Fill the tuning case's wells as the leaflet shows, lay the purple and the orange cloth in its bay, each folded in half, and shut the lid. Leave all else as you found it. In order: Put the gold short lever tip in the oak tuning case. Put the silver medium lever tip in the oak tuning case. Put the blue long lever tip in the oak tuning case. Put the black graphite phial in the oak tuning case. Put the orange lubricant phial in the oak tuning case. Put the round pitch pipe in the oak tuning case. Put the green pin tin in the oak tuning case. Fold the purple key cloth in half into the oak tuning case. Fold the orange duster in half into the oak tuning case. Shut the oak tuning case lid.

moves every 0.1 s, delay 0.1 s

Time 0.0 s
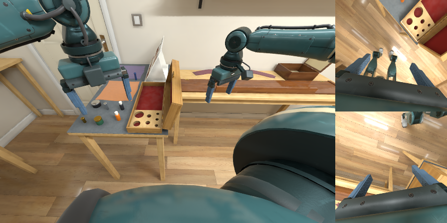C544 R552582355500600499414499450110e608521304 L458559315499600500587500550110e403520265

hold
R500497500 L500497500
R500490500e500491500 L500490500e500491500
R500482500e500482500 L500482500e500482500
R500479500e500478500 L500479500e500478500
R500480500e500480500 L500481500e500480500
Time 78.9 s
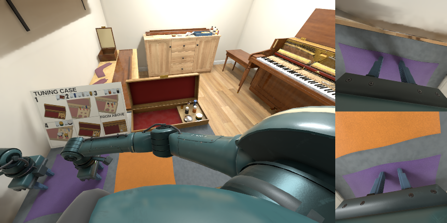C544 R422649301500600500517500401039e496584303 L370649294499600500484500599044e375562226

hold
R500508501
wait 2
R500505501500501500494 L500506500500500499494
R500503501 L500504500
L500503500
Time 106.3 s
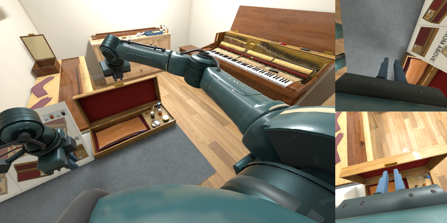C544 R436579388471581551586500550016e522543335 L421604290499600502450498587016e374542231

L500499496498500499500
hold
hold
R497507504500500500540 L500500500
R494514508500500500540
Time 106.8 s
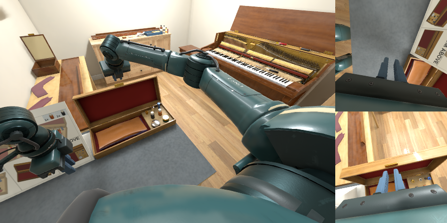C544 R436580389470581551586500550021e522544335 L421604289500600500450500587016e374542231

R493517510500500500540
R494515510500500500540
R494514509
R494514508
R495513508
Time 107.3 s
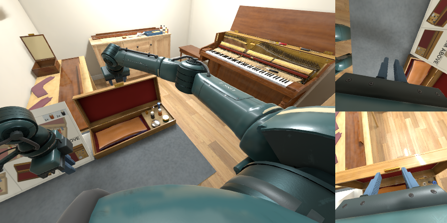C544 R432589394471581550586500550066e515547332 L421604289500600500450500587016e374542231

R496511508
R496509506
R498507504
R499504502
R500502501
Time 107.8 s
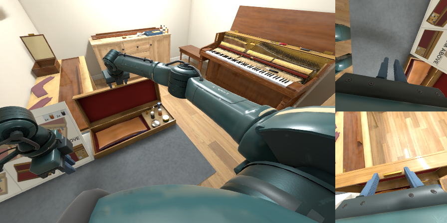C544 R431593397470581551587500550070e510549329 L421604289500600500450500587016e374542231

hold
hold
R500502499500500499473
hold
hold
R501502499
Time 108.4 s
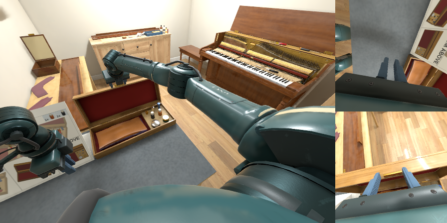C544 R431593397471581551587500550052e510549329 L421604289500600500450500587016e374542231

R502500492500499500500
R506498483501499500500
R513497471501499501500e537501515
R518497461501499501492e541500515
R521502455501499500500
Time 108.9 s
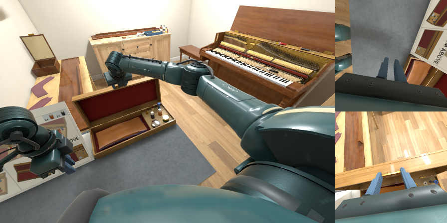C544 R437591387469579553587500550050e525549335 L421604289500600500450500587016e374542231

R522507452501499500500
R522514451500499500500
R521520452500498501500
R519526455500498501500
R517531457501498501500
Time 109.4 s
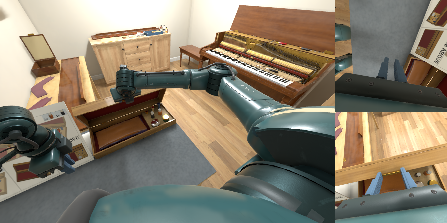C544 R451597364468576557587500549050e543554337 L421603289500600500450500587016e374542231

R515537461
R513541464501498501500
R509543469501498501500
R506543474501498502500
R503542480501498502500
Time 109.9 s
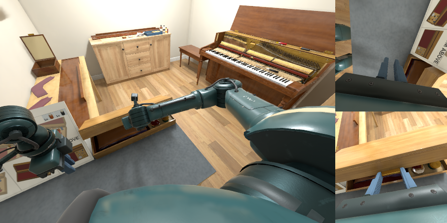C544 R460619347468574559587499549050e549566334 L421603289500600500450500587016e374542231

R501539485501498502500
R499532489
R498525492501499501500
R497517494
R496510495501499500500
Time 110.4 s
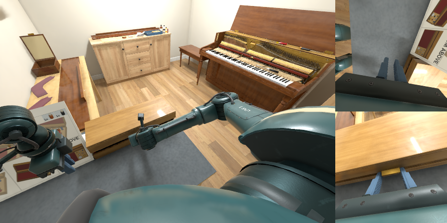C544 R462636343466572560587500549050e550575330 L421604289500600500450500587016e374542230

R496504496
hold
hold
hold
R496498496500498500530 L500500499500500500540
L500500499500500500540
